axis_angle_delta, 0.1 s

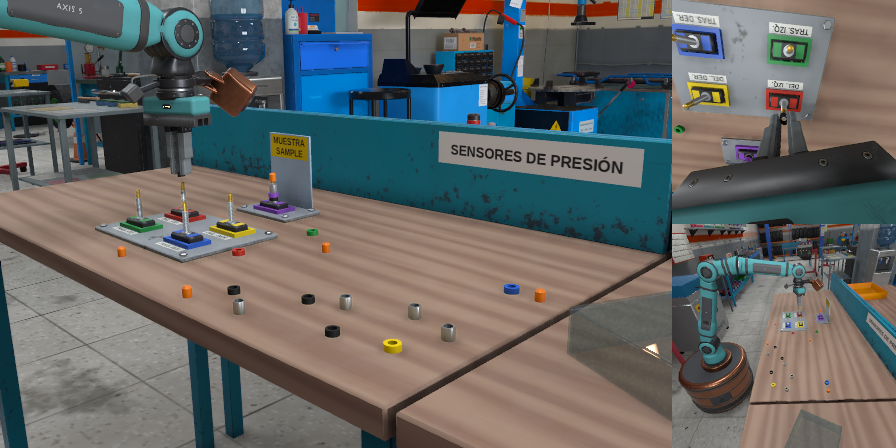R 742 330 99, -1 0 -100, -64 77 0, 10. Camera 542 -873 296, 36 90 -25, 92 -38 -2

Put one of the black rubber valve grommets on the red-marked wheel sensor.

position: 0.0 0.0 -0.4; gripper: 1.0
